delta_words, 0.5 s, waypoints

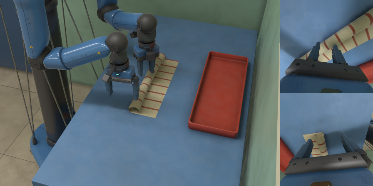R -57 870 1033, 7 100 -2, -95 7 29, 94. L 31 896 1215, 0 100 0, 90 1 43, 42. Base. Camera 957, 0 64 77, 100 -1 0

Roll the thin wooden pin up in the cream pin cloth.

R right 1 tipaway 0 L left 20 away 6 tipaway 0 B500500500
